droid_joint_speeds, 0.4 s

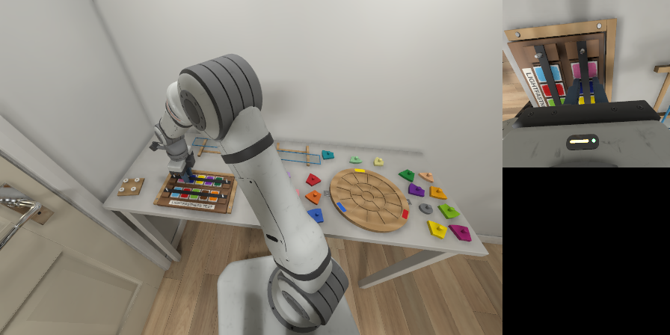R joints -36 32 101 0 46 142, 499 317 855, 0 0 -100, 96 -28 0, 24. Torso joints 415. Base. Camera 1 138 1444, 65 -10 -75, -15 -99 0

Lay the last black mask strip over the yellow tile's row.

[0.01, -0.08, -0.03, 0.00, 0.11, -0.01, 0.78, 0.000, 0.000, 0.000, 0.000]
